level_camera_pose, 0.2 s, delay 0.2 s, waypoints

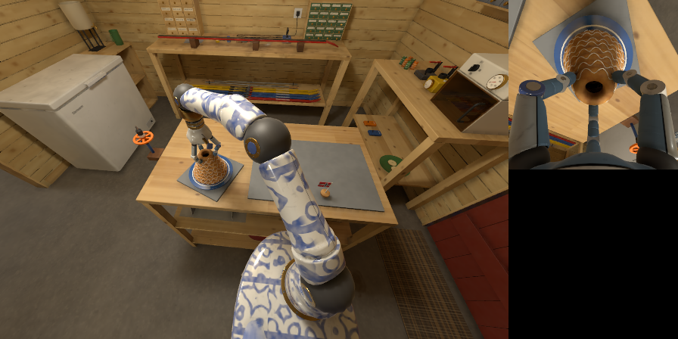R -204 527 484, 0 100 0, -99 0 -11, 62, tips 0 -37 146, 35 19 146, -34 20 147. Base. Head 6 53. Camera 1528, 0 80 60, 100 0 0
R449632371500600500401500489062t500500500i500500500m500500500 B500500500 E500500

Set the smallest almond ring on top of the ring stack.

R449632371500600499400500490063t500499500i501500500
